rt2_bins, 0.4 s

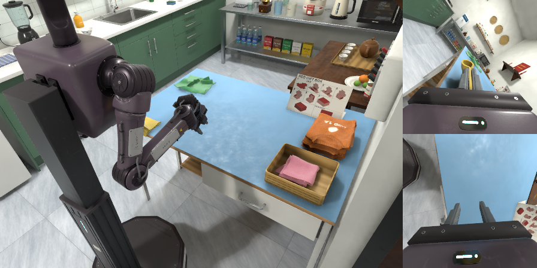R 400 -233 981, 47 0 -88, 88 0 47, 45. L 457 369 857, 100 -7 0, -5 -64 77, 6. Base. Camera -413 -777 1739, 64 44 -63, 52 -85 -6

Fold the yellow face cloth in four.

0 128 128 128 128 128 128 151 127 111 144 180 124 129 254 128 128 128
